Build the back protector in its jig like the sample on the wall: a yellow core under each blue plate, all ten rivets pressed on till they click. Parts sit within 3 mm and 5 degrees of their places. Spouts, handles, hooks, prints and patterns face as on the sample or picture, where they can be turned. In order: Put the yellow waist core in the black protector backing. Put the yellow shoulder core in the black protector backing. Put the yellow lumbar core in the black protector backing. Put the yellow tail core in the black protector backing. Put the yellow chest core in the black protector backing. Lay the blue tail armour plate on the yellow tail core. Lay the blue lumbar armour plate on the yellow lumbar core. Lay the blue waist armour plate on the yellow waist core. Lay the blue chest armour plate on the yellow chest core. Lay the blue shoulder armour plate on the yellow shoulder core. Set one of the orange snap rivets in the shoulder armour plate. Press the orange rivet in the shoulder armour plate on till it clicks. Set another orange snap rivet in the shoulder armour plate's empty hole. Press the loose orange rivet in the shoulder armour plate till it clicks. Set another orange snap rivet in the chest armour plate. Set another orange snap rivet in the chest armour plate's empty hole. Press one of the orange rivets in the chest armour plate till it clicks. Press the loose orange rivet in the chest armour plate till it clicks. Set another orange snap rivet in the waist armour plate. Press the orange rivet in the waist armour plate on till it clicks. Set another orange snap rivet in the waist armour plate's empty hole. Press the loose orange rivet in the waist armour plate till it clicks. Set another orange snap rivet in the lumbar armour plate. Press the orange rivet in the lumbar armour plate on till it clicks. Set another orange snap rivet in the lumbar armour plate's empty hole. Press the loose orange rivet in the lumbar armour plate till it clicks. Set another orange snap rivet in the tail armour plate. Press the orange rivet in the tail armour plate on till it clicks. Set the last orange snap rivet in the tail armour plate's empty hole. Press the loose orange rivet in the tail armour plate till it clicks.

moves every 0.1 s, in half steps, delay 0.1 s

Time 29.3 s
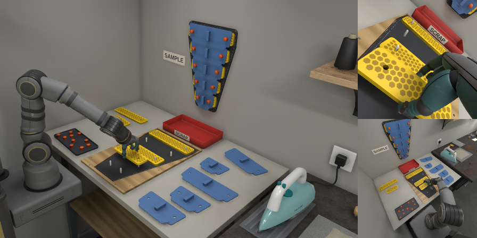C526 R459689547491599511570498571034t513508605i512571606m505537553e379605522

hold
hold
R501506503
R501514503500502500500
R501522503
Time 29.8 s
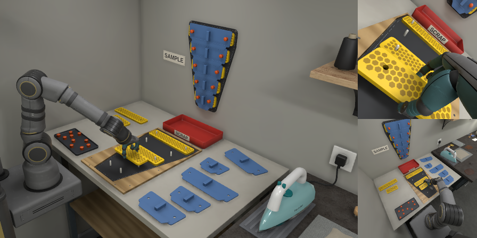C526 R459690547491599511570498571034t513508605i512571606m505537553e379605522

R502526501
R500528500
R501530498
R500526500
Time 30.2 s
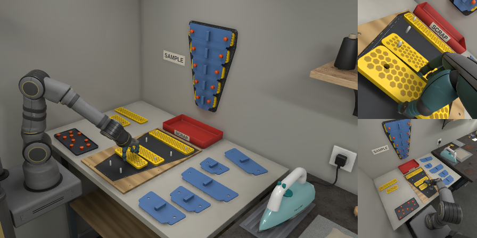C526 R459694548491599511571498571034t513508605i512571606m505537553e381605523

R502522501
R502512501
hold
hold
